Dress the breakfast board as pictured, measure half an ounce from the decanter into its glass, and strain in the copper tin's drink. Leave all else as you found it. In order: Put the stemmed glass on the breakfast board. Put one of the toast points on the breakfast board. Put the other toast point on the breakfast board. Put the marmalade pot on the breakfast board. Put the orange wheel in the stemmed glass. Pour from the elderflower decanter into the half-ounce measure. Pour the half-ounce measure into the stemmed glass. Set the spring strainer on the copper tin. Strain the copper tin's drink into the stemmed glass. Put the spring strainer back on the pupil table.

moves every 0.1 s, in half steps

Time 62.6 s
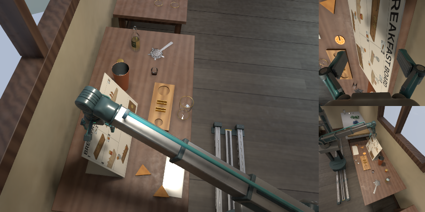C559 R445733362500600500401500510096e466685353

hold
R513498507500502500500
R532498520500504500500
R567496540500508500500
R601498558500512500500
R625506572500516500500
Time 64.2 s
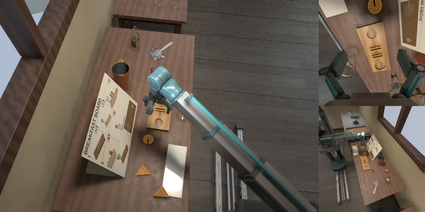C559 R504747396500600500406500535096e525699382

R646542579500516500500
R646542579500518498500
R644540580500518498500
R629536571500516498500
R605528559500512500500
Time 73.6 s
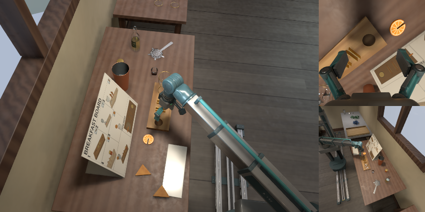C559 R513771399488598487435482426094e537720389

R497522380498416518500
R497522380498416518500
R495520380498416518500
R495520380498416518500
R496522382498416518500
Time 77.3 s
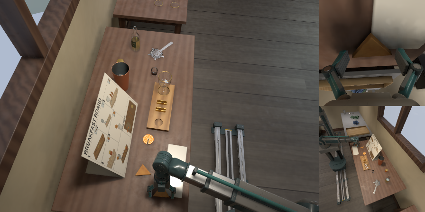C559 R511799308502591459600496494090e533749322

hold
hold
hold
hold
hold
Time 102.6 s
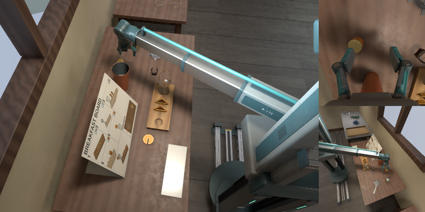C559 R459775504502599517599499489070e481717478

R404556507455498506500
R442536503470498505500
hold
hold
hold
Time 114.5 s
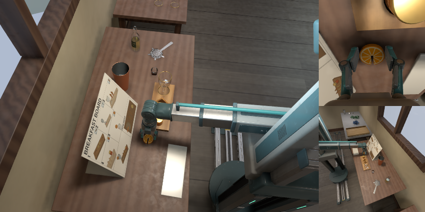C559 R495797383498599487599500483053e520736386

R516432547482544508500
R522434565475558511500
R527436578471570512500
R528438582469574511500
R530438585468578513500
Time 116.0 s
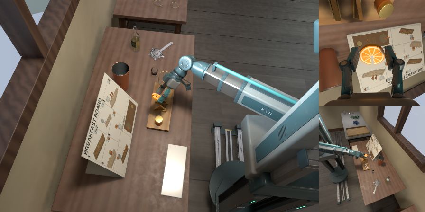C559 R508763424445576466508465407053e560718429

R511476540438556500500
R510480535434552499500
R509482531433550499500
R508484528431548498500
R508484528430548500500
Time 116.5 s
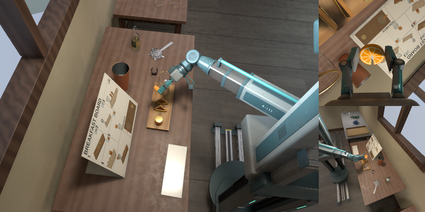C559 R510759431432561459478429433053e568723438

R507486530430548500500
R507486530430550500500
R507484530431550498500
R507484530431550498500
R507484530431548498500
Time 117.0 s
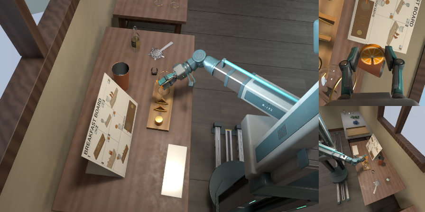C559 R512756437418542460462409482053e575729442

R509484531430548500500
R509486531430550500500
R509486531430550500500
R509486533431550498500
R509486533433550499500
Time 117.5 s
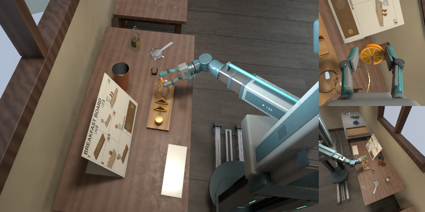C559 R513753443407526473465414537053e583734440

R509488533433550499500
R509488533430548500500
R510490537430546502500
R513494542429546504500
R515500549427544506500
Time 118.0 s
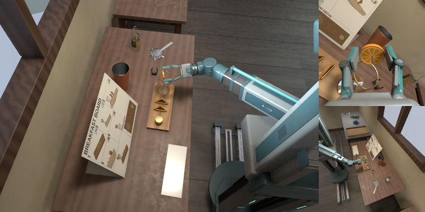C559 R515751450402518493484442580053e587735436

R516506553426540508500
R519510558425538511500
R519512560427534514500
R516512553438530512500
R513510542453522510500
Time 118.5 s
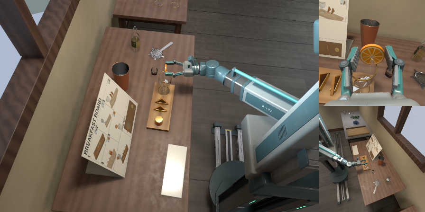C559 R518752459401513509507482598053e590739436

R508508527470514505500
hold
hold
hold
hold
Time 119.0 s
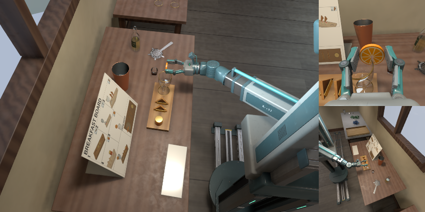C559 R519754463402512515515499599053e591740437

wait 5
R500504500
R500510500502498500500
R500516500
R500524500
R500530500
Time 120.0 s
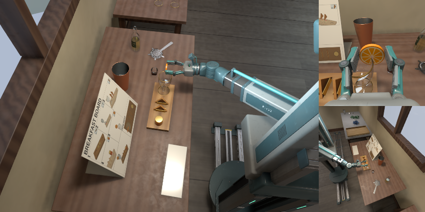C559 R519756463402512514514498599053e591742437

R500536500
R500534500
R500528500
R500520500
hold
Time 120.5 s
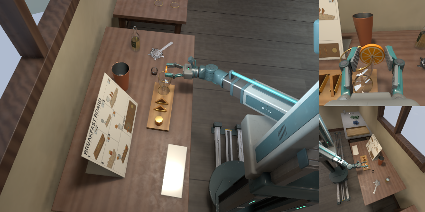C559 R519762464402512514514498599053e591747438

hold
hold
hold
R500500500500500500514
hold
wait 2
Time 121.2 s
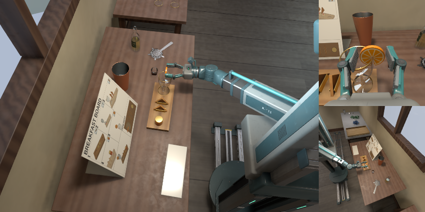C559 R519762463402512514514498599062e591747438

hold
hold
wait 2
R506478499
R513456499
R516432502
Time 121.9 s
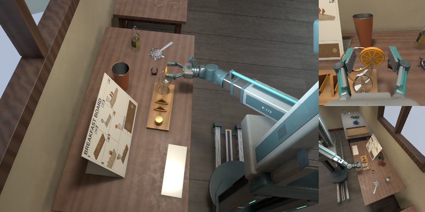C559 R520760464402512514514498599067e591745438

R513420507
R495414523
R479418536
R475440535
hold
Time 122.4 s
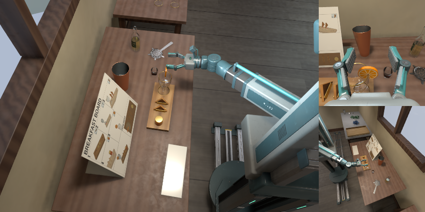C559 R519746467402512514514498599067e591733441

hold
hold
hold
hold
hold
B508500500
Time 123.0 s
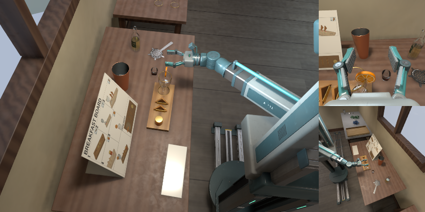C559 R518743469402512514514498599067e590732442

B522500500
B538500500
B550500500
B557500500
B559499500
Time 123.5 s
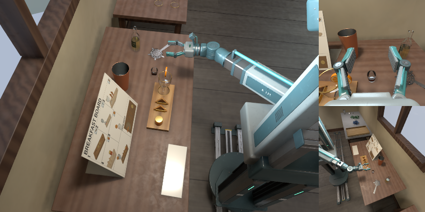C559 R520743489402512514514498599067e592732462

B556499500
B548500500
B536500500
B520500500
hold
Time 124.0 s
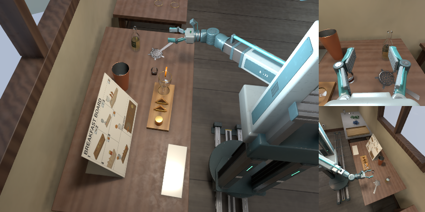C559 R522743512402512514514499599067e594732485

hold
hold
hold
hold
hold
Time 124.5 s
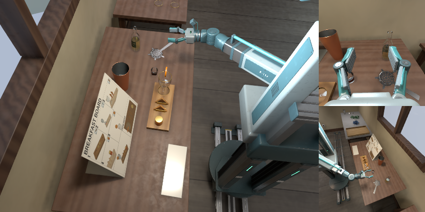C559 R522743511402512514514498599067e594732484

hold
hold
R485508513501492496500
R467516527502482492495
R438530553503468486500
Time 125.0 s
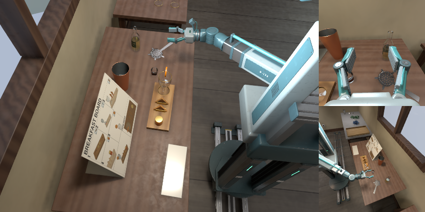C559 R521744512401513511511498599067e592732487

R415540573504456482500
R400548588503448478500
R392552594503444476500
R391554598504442474500
R391554598506442475500
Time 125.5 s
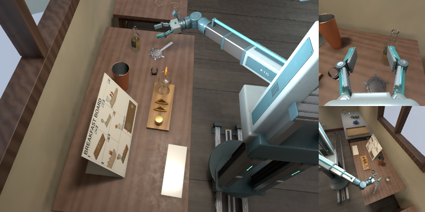C559 R504751526404525484482496598062e571734519

R393554598506440475500
R396552595504442474500
R411544582503452478500
R432534562502462484500
R458520538502476490500
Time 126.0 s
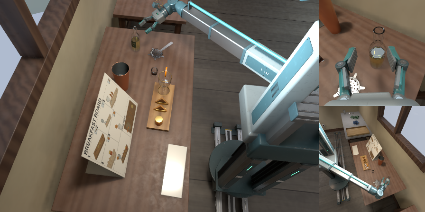C559 R484762545423540450445499584062e543736553

R479510520
hold
hold
hold
R488504491500500500486
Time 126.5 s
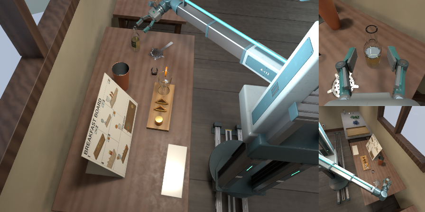C559 R481763547427542446441500580062e538736558

R475506484
R463510475
R456510469
R458508470
R461506473
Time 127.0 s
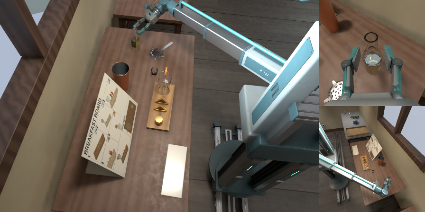C559 R475765543427542446440500580048e532737554

R470504479500502500500
R477502482
hold
R493500494
hold
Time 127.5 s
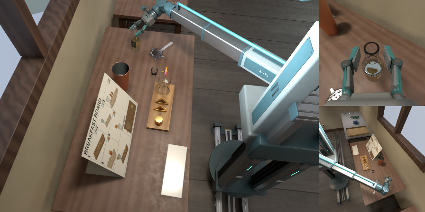C559 R470765539427542447441500581048e529738551

R498500500500500500460
hold
hold
hold
hold
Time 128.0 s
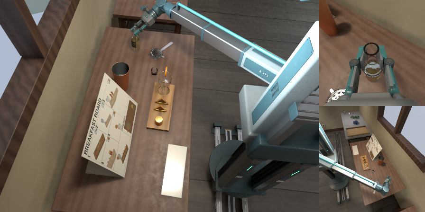C559 R470765539427542447441500581025e528738551

hold
hold
hold
R500488500
R502474499
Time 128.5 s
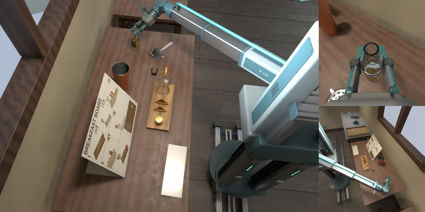C559 R470765539427542447441500581024e528738551

R508460481505494505500
R518454459511490513500
R530466425519480523500
R540482396526474531500
R549496376531468534500
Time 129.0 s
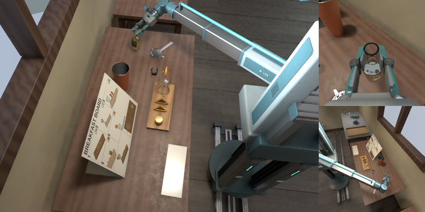C559 R474759531427540444435488575024e532733544

R553504367533466536500
R554506365535466537500
R555508367534466539500
R555512371534468541500
R552516381536470541500
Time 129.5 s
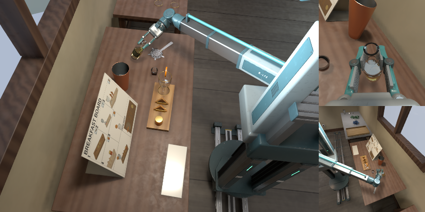C559 R484760505431536437428456554024e541736523

R546524408535478545500
R540530435534486547500
R534540461533492551500
R526544475531496550500
R522548485529498550500
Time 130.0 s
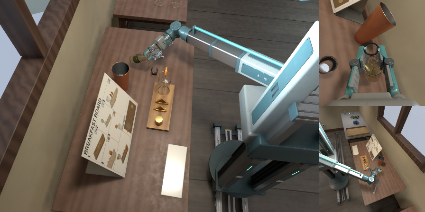C559 R492767492427528437443425534024e551746511

R517548490528500548500
R514548493527500543500
R511546496524500538500
R507542497522500536500
R504540499519500531500
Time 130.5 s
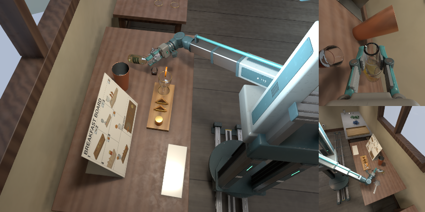C559 R494776490421516441467408520024e556759507

R502532499516500526500
R502524500512500519500
hold
R500506500
hold
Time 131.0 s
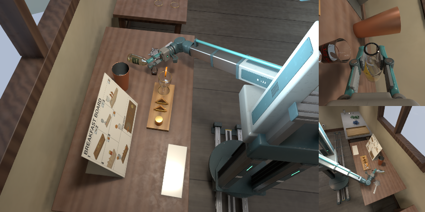C559 R494780490419511442478403513024e557766507

hold
hold
hold
R500500500501500504500
R500500500504500507500
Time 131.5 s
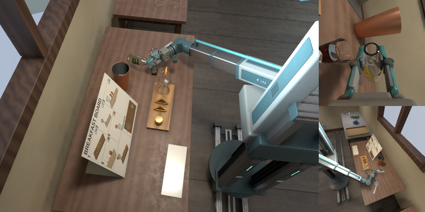C559 R494781490419511442478403513024e557766507

R498502500506500512500
R496504499509500514500
R496504499509500516500
R496504499509500516500
R498502500509500514500
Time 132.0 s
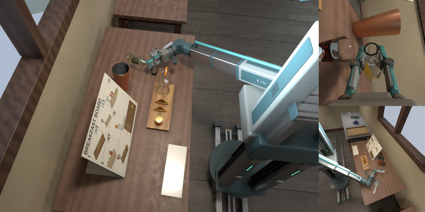C559 R494782490419507442486401508024e557769507

R500498498507500514500
R500498498506500512500
R500498498504500509500
R500498500
hold
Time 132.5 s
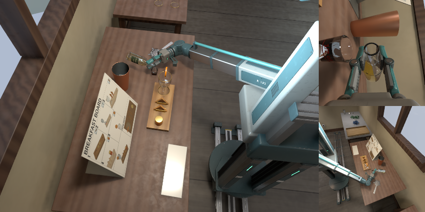C559 R494782490418504442492400505024e557771506

hold
hold
hold
hold
hold
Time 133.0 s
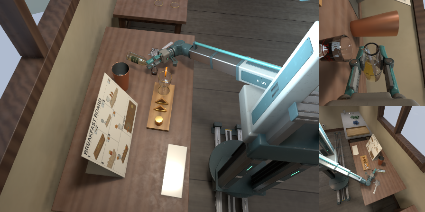C559 R494782490418503442492400505024e557771507

R500498500503500503500
hold
hold
hold
hold
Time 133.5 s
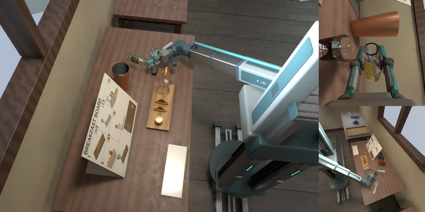C559 R493782490418504442493400504024e557770507

R502498499
hold
hold
hold
R500498500
